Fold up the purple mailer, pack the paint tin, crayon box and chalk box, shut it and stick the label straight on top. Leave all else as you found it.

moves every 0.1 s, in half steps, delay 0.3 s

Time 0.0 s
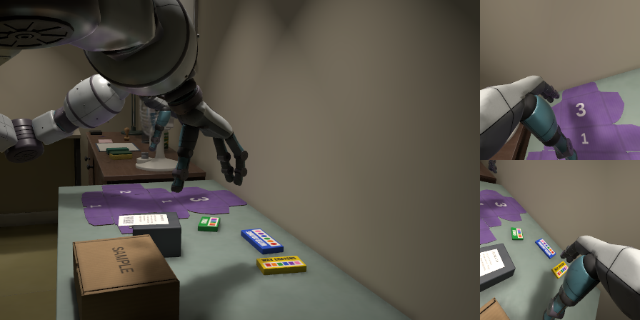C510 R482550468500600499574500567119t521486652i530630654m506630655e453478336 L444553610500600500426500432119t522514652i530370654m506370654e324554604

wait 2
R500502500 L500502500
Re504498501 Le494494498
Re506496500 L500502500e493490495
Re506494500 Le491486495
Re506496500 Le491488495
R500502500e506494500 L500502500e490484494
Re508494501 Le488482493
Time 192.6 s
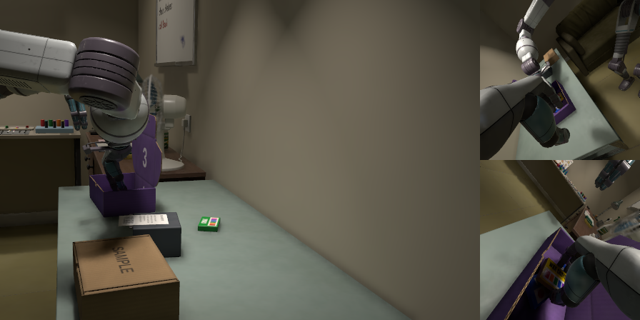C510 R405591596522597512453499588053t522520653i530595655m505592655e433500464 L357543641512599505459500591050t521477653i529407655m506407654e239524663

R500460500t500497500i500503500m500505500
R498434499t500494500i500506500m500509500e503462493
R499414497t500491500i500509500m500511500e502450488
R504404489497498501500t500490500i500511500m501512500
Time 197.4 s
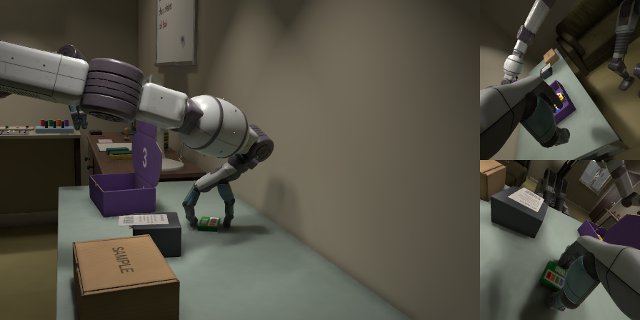C510 R480597550500600500400500505073t522511653i530605655m506605655e431508483 L357543641512599505459500591050t521477653i529407655m506407654e239524663

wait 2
Rm500499500
R500498500498502499500t500504500i500497500m500495500
Rt500507500i500493500m500492500
Rt500510500i500490500m500490500
Rt500511500i500489500m500489500
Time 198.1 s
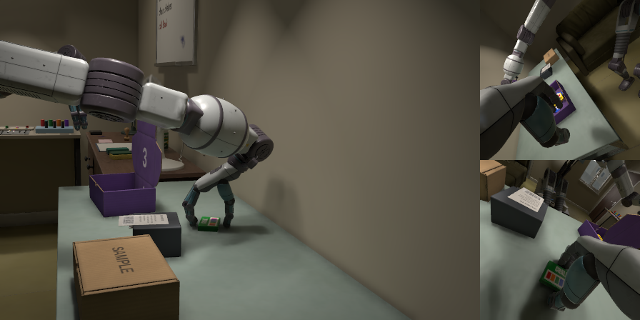C510 R480597550500600500400500505073t522511653i530605655m506605655e431507483 L357543641512599505459500591050t521477653i529407655m506407654e239524663

Rt500510500i500489500m500489500
Rt499504500i500494500m500499500
Rt500500499i500498499m500499499
R500498500t500505499i500497499m500499499
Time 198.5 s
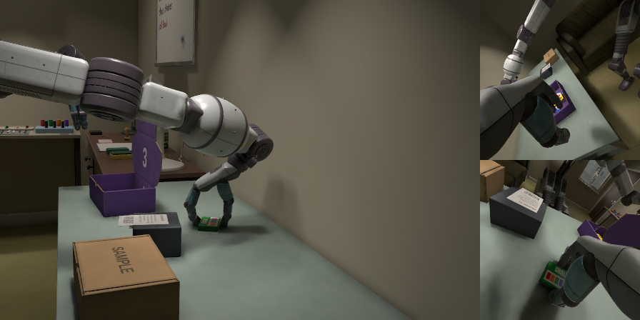C510 R480596550500600499400500506052t522521654i530594655m506594655e431507483 L357543641512599505459500591050t521477653i529407655m506407654e239524663

R500478500500504500500t501510499i500495499m500496499
R500452500500510500500t501511498i500494499
R498422499500518500500t501512498i500493499m500495499
R491404501502522501500i500492499e509450443
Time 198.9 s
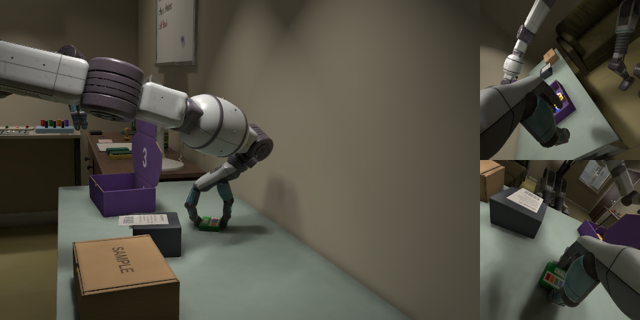C510 R480596550500600499400500506052t521520653i530592655m506593655e432507481 L357543641512599505459500591050t521477653i529407655m506407654e239524663

R472406500502526501500e504448422
R446420501502530501500m500495499e503458409
R420446501501528503500e496472404
R401470500501526503500e491484406
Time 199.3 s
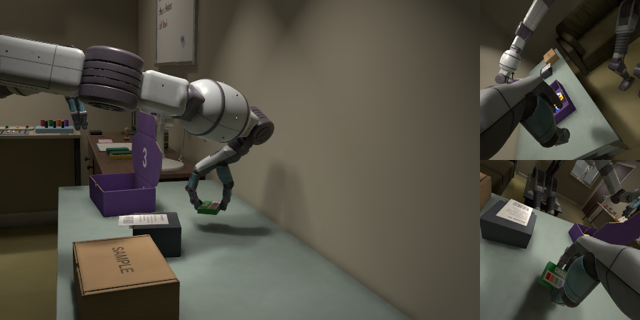C510 R479579550501600500402501519050t522522653i530592655m506592655e433497469 L357543641512599505459500591050t521477653i529407655m506407654e239524663

R395484500501526503500e487490411
R395490500501524503500e484492419
R395490500501524503500e483492427
R394488502503524503500e482492435
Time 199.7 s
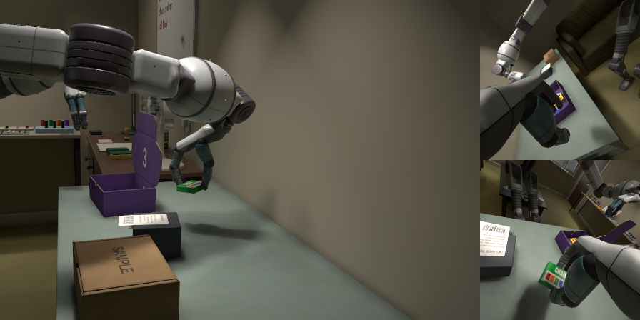C510 R461569550502600499408502539050t522521653i530592655m506592655e432492449 L357542641512599505459500591050t521477653i529407655m506407654e239524663

R394490508503524503500e483494444
R397494518503524503500e488496463
R408498539501526503500e497498490
R422498564501528503500e505498515
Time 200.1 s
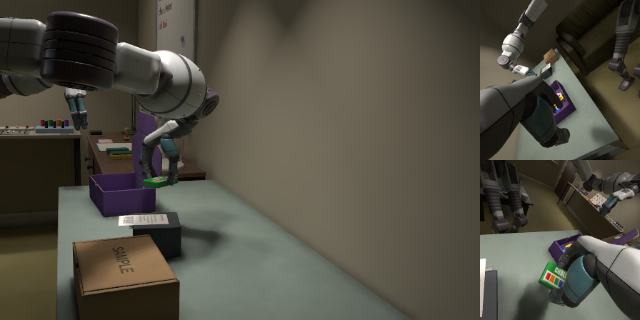C510 R439567550502600499417502555050t522521653i530592655m506592655e428490435 L357542641512599505459500591050t521477653i529407655m506407654e239524663

R435504584501526503500e514500546
R449506594502524501500e517498560
R454506596502524501500e517500571
R454504596504524501500e516496570
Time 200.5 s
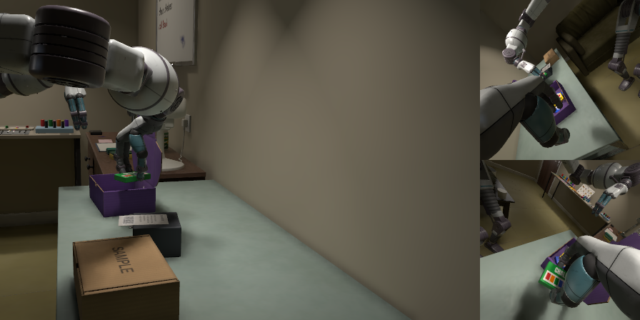C510 R420566560501600499429502570050t522521653i530592655m506592655e429489438 L357542641512599506459500591050t521477653i529407655m506407654e239524663

R454508596504522501500e515494579
R456506592502522501500e512492580
R463504578502518501500e508490568
R473504558503514499500e505492549
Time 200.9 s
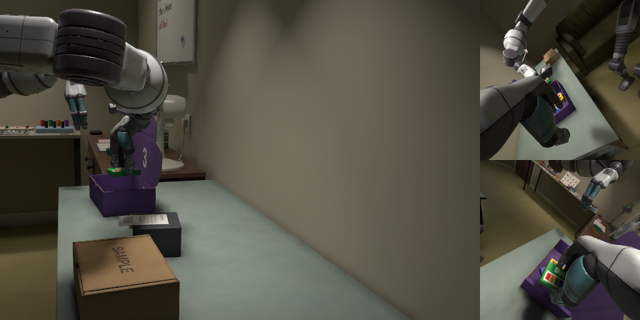C510 R410568580500600499443501582050t522521653i530592655m506592655e433488454 L357543641512599505459500591050t521477653i529407655m506407654e239524663

R486502531
hold
R500502500
hold
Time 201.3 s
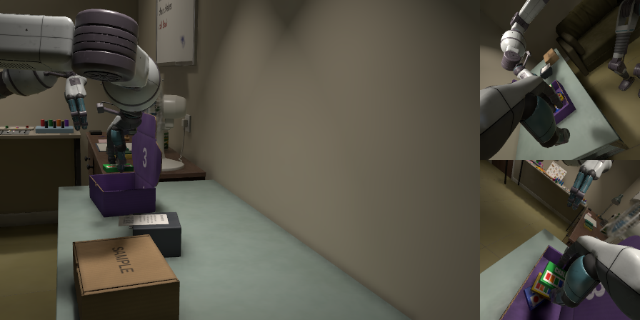C510 R403568595501600499453501588050t522521653i530592655m506592655e434486465 L357543641512599505459500591050t521477653i529407655m506407654e239524663

hold
hold
hold
R500500500
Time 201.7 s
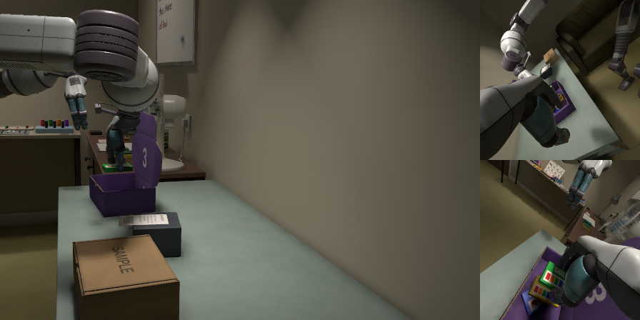C510 R403569595501600500453500588050t522521653i530592655m506592655e434487465 L357543641512599505459500591050t521477653i529407655m506407654e239524663

hold
hold
R502516501
R503534499499500502500
R501554498
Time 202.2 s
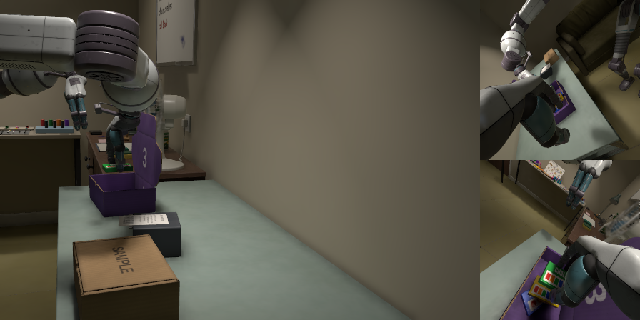C510 R403569595501600500453500588050t522521653i530592655m506592655e434487465 L357543641512599505459500591050t521477653i529407655m506407654e239524663

R503562499e499526508
R500558500e499522508
R500542500e500518506
R498532499e500514506
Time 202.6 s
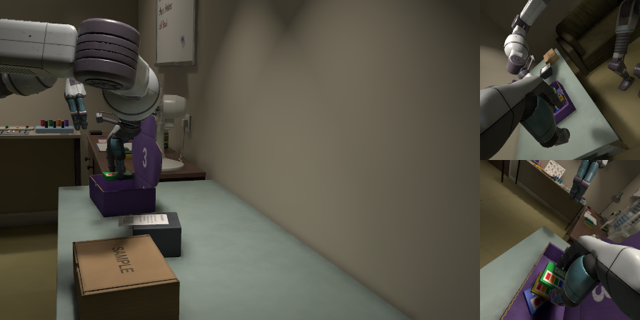C510 R403579595500600499453500588050t522521653i530592655m506592655e434492467 L357543641512599505459500591050t521477653i529407655m506407654e239524663

R500524500
R500512500
hold
hold
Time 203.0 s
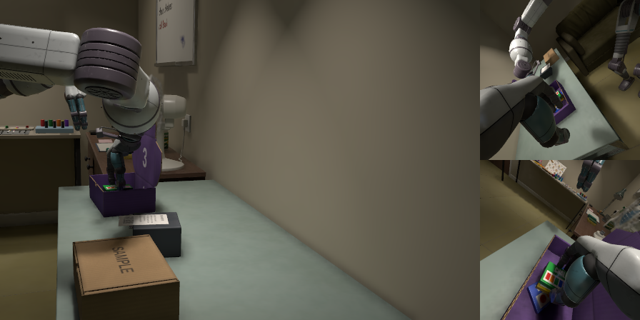C510 R403587595500600500453500588050t522521653i530592655m506592655e434495468 L357542641512599505459500591050t521477653i529407655m506407654e239524663

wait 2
Rt500508499i500494499m500496499
R502498501t500503500i500498500m500499500
R500496500t500499500i500501500m500501500
R500492500
R500480500i500501500m500501500
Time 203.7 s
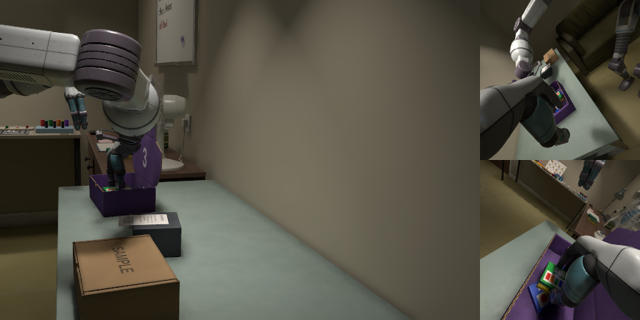C510 R403587595500600500453500588051t522521653i530592655m506592655e434495468 L357543641512599505459500591050t521477653i529407655m506407654e239524663

R500464500t500499500i500501500m500501500
R500438500t500497500i500504500m500504500e502470490
R501416498t500494500i500508500m500508500e501458486
R502404490503496499500t500493500i500509500m500509500e499458474
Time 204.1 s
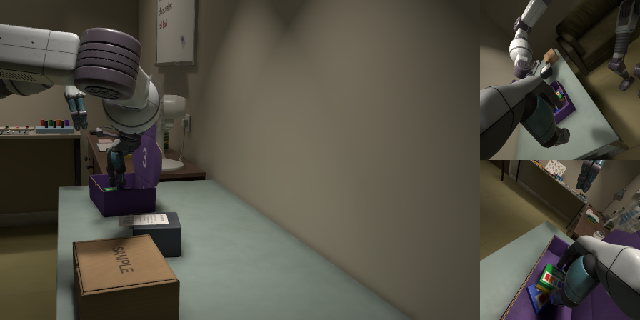C510 R403583595500600500453500588053t522520653i530594655m506594655e434494467 L357543641512599505459500591050t521477653i529407655m506407654e239524663

R502406477503490497500t500496500e498464467
R504416457504480495500t500498500e495472451
R505424442505472491500
R509428433506470490500
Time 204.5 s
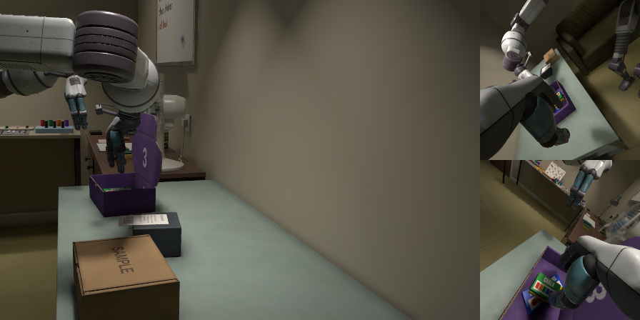C510 R404564592501600501450499587069t522513653i530602655m506603655e434485461 L357543641512599505459500591050t521477653i529407655m506407654e239524663

R508434435506470490500
R506446446505476493500
R503462460502482494500e491488467
R504482480501490498500
